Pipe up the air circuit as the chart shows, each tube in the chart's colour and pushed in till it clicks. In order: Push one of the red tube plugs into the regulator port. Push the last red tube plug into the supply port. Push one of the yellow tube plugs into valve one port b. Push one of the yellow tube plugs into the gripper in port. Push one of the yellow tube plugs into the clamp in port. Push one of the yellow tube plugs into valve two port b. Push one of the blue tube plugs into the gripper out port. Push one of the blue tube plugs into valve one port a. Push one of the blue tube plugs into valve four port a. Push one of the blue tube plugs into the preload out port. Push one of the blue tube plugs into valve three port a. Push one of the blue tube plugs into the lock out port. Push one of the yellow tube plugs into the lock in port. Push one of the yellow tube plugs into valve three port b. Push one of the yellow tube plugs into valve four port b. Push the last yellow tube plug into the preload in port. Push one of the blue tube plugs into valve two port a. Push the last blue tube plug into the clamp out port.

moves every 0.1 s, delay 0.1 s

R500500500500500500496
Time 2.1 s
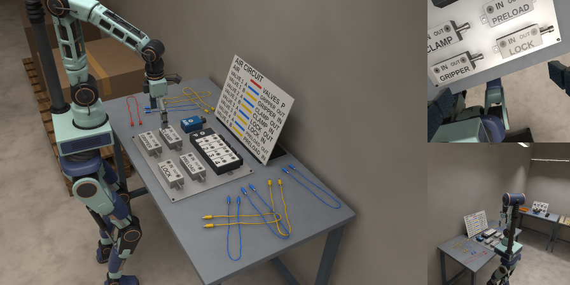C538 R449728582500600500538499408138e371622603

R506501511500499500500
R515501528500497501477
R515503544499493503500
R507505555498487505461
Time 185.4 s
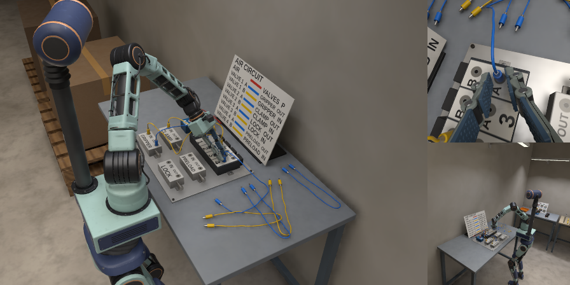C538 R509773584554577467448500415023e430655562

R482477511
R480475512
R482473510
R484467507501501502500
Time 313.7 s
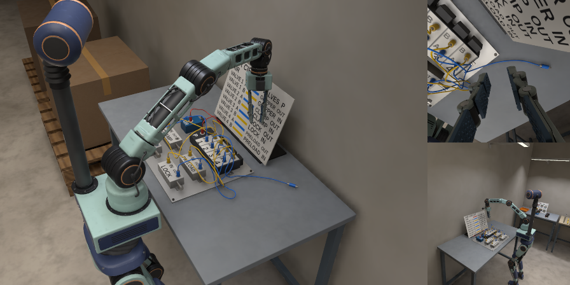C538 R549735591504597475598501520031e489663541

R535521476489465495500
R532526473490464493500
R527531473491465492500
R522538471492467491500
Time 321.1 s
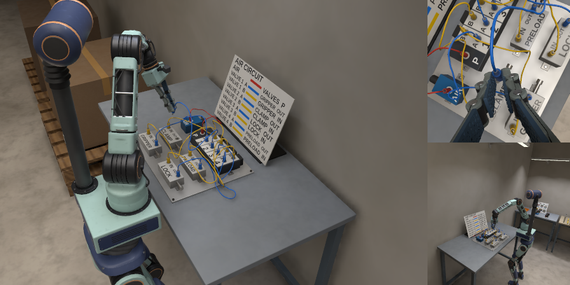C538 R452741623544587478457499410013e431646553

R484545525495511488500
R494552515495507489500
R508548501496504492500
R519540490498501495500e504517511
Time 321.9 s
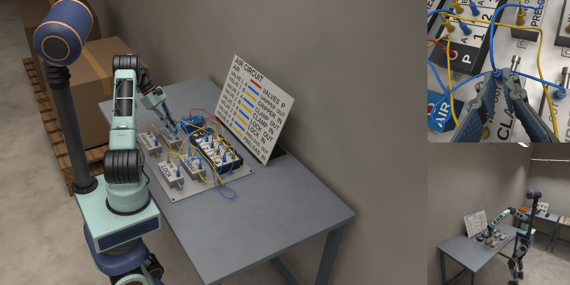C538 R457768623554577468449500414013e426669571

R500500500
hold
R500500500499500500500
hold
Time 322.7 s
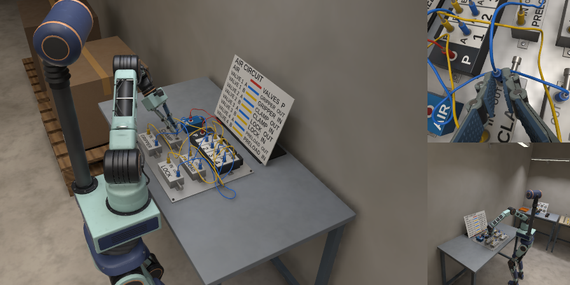C538 R457770623555577468448502414013e425669571

R500508500
R500508500
R500507500
R500507500
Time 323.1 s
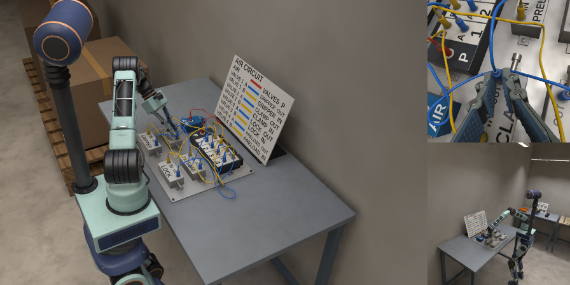C538 R457773623556577468448502414013e425671572

R499507500
R499508500
R499509500
R499509501
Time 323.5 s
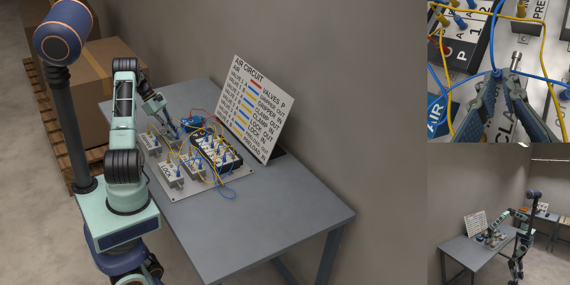C538 R457775623557576468448503414013e425672573

R499510501
R499510501
R499509500
R499508500
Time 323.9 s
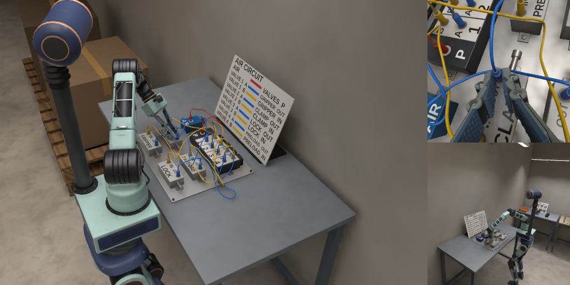C538 R457776623557576468448503414013e424674573

R500508500
R500507499
R501507499
R501505499
R500502499
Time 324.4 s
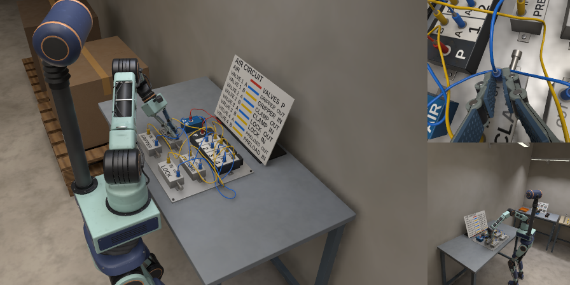C538 R457776623556576468449503414013e425673573

R500500500
R500499500
hold
hold
R500499500500500500510
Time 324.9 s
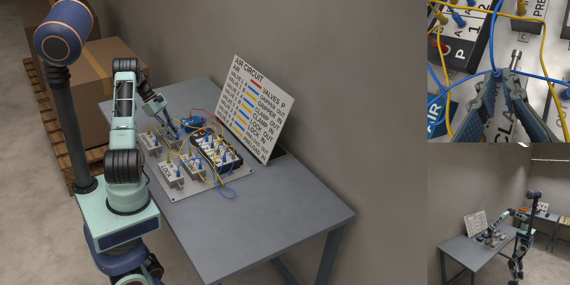C538 R457776623556577469449502414013e425672573

hold
hold
R500500500
R498497501
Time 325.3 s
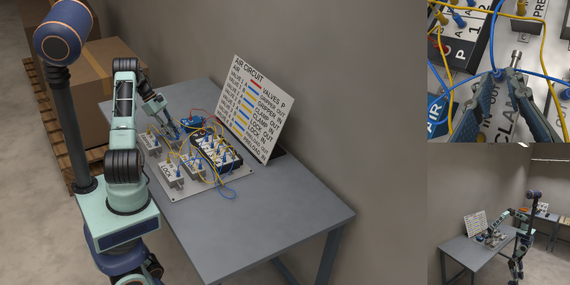C538 R457775623556577469449502414023e425672573

R491489505
R485481509499500501500
R482478510498500501500
R483478510
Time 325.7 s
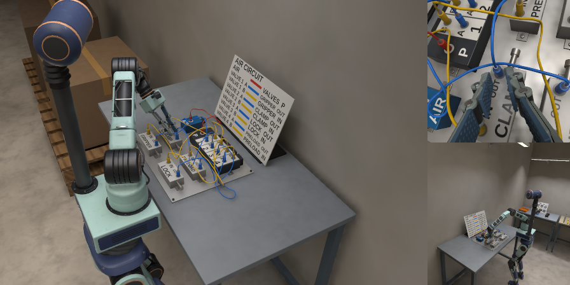C538 R453770626555577468448501414023e423672573

R483475511499500500500
R486471510501502502540
R490463511505506508540
R495456512510509515540
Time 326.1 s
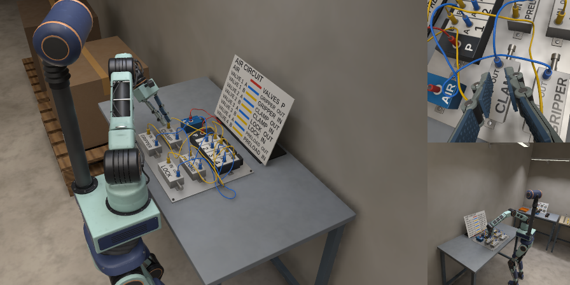C538 R446758630552579467447500415029e423670571

R501454512514511519540
R506453513515513520540
R509455513515512518540
R510460512513510514540
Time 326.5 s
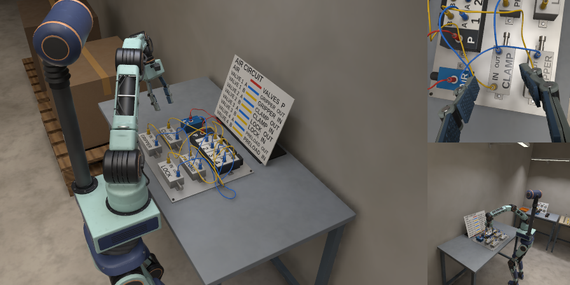C538 R447738636524595479433500426082e435656563

R508465509508506508540
R507474507503502503528
R504487505
hold
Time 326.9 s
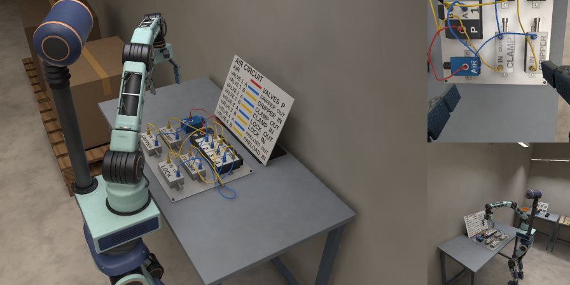C538 R450724640512598488428500431131e439654560

R500501500
hold
hold
hold
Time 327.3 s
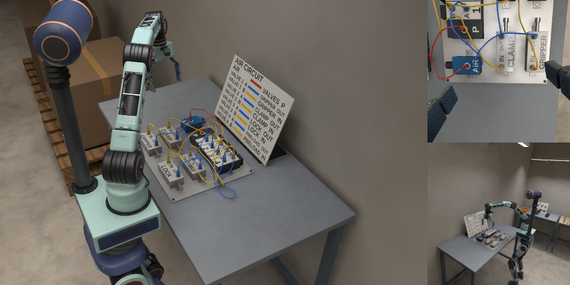C538 R450724640512598487428500431131e439654561

hold
hold
hold
hold
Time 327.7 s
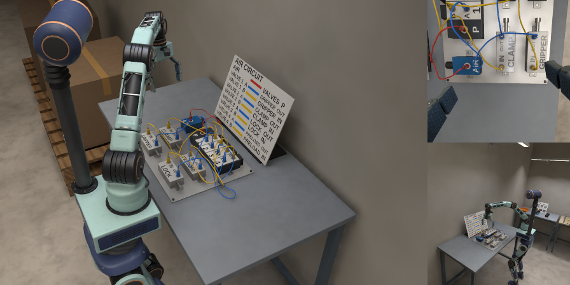C538 R450724640513598487428500431131e439654561

hold
hold
hold
hold
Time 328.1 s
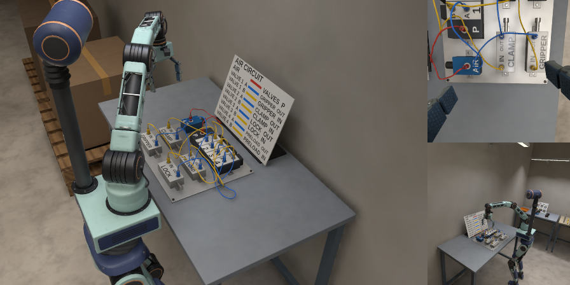C538 R450724640513598487428500431131e439654561

done
